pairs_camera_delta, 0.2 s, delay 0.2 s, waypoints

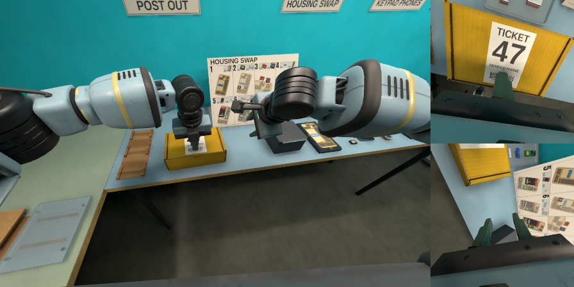R 119 -56 466, -11 15 98, -16 -98 13, 44. L -72 10 513, -1 64 77, 98 -14 13, 0. Base. Head -3 47. Camera 1262, 0 -68 -73

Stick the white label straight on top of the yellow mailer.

R: position x=+0 y=+0 z=+1 rotation rx=+0.8 ry=+0.1 rz=+0.0 | L: position x=-11 y=-14 z=-18 rotation rx=-0.1 ry=+0.0 rz=+0.1 grip=+38 | base forward=+0 left=+0 turn_left=+0.0
